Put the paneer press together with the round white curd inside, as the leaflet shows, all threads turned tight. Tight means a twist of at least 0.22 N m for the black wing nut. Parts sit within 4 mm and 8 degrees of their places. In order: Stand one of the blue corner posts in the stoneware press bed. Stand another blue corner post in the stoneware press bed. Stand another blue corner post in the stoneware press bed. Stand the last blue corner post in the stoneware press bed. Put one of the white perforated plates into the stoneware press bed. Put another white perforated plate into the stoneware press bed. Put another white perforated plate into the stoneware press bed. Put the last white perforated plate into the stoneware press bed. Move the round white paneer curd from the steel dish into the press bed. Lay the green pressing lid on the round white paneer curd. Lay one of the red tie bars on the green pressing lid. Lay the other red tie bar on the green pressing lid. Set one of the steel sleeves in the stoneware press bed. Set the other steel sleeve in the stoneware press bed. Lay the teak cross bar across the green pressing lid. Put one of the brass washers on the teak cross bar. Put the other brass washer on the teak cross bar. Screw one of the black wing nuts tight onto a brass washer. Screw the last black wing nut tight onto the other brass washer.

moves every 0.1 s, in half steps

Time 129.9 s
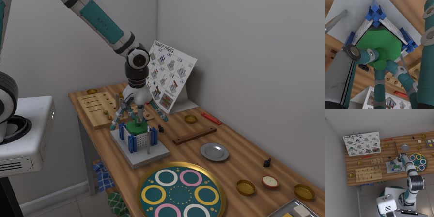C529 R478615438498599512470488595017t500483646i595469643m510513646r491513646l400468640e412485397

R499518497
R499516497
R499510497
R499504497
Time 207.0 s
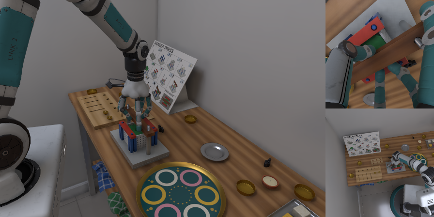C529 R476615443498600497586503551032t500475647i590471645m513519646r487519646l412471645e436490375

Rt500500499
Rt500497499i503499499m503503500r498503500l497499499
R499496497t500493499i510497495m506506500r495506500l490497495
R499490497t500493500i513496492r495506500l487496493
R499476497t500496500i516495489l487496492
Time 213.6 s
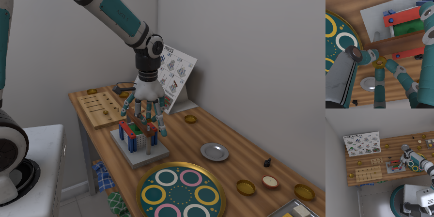C529 R490605420499600500562500578019t500484646i589471645m510514647r489515646l405469643e433484358

R513502488t500511494m491489493r507492495
Rt500509495m492490494r506494496
hold
hold
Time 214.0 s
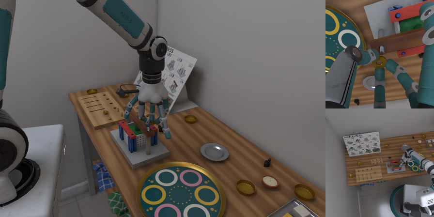C529 R492605419500600500562500578019t500484647i589471645m510514648r489515646l405469643e434485359

hold
hold
R496498499
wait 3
R493502497502502501500
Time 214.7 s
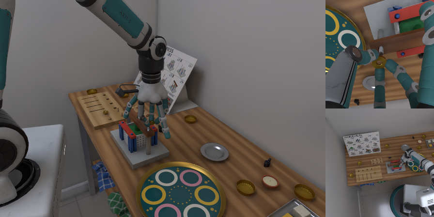C529 R492605419500600500562500578019t500484647i589471645m510514648r489515646l405469643e434485358

R487504499
R487504499502500501500
R490502498
R494504498
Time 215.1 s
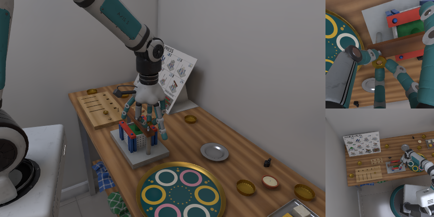C529 R489607419499600501563500578019t500484647i589471645m510514648r489515646l405469643e433484358

R499506497
R499508497
R499506497
R499504497
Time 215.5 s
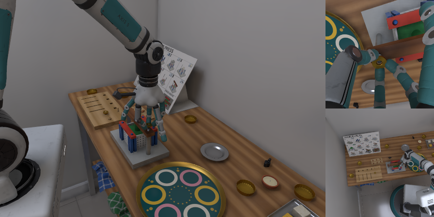C529 R489608419499600501563500578019t500484647i589471645m510514648r489515646l405469643e434485359

R501504498
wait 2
R499498497
hold
R499500497
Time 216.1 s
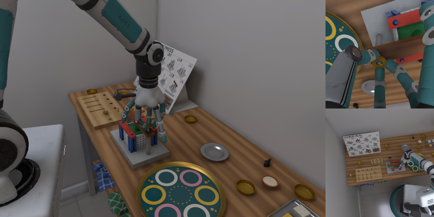C529 R489609419499600501563500578019t500484647i589471645m510514648r489515646l405469643e434485359

R499506497
R499514497
R499510497
hold
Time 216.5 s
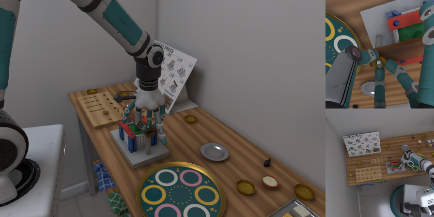C529 R489611419499600501563500578019t500484647i589471645m510513647r489515646l405469643e435485360

Rt500511494m492489492
Rt500512494r507493495
Rt500510495m493491494r506494496l496499497
Rt500503499m498497499r502498499l499500499
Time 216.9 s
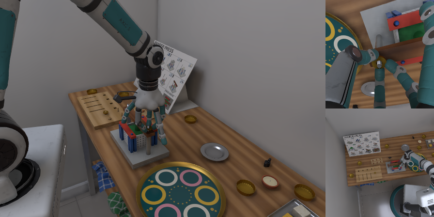C529 R489611419499600501563500578019t500484647i589471645m510513647r489515646l405469643e435485360

R499498497t500499500m500500501r500501500l499500500
Rm500501500
Rt500499500m500501500r499501500
Rm501501500r499501500
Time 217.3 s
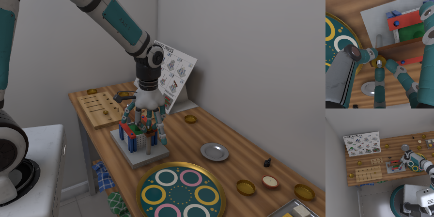C529 R489611419499600501563500578022t500481647i589471645m510514648r488516647l406470644e435485360

Rt500497500i504499498m503504500r498503500l496499498
R499496497t500493499i511497494m506508499r496505500l492497495
R499490497t500490499i516495491m508511499r495508500l488496491
R499478497t500490499i515495490m507510499r494509500l492497494
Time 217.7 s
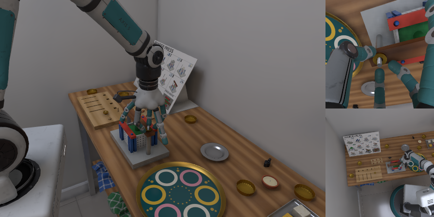C529 R489610419499600501563500578035t500475647i598468640m515520646r485521646l399467639e434485360

R494466504i512496491m504506500r496506500l493498495
R475454531i508497493m501502500r498503500l494498494
R453452561i506498495r500499500
R435470584r500499500l494498494
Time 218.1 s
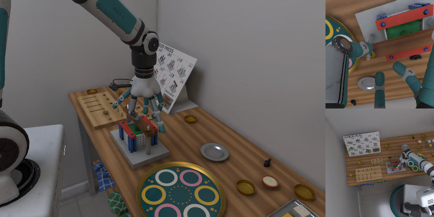C529 R484602426500600501563500578048t500469646i611464631m518526646r481526647l393465634e431484359

R427488596l493498493
R425498600
R425498600l494498494
R425500600l496498496
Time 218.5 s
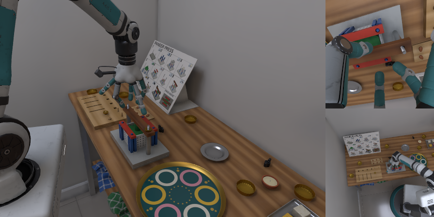C529 R470601445500600500563500578047t500469646i612463630m518526646r481525646l391465632e429486368

R423500599
R423498599l496499496
R425498600
R426506598l497499497
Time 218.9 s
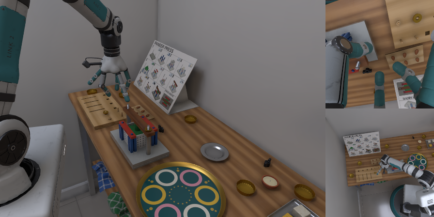C529 R451601470500600500563500578047t500469646i612463630m518526646r481525646l389464631e427492381

R427518594500498500500l498499498
R435544584
R447572570l497499497
R469598542l498499498
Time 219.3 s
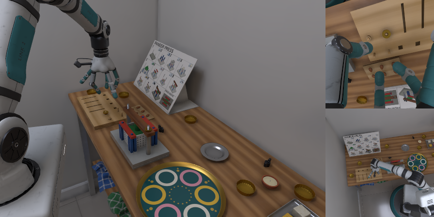C529 R437610488500600499562500578047t500469646i612463630m518526646r481525646l389464631e424502397

R487606516
R500586500
R501556496
R501528496
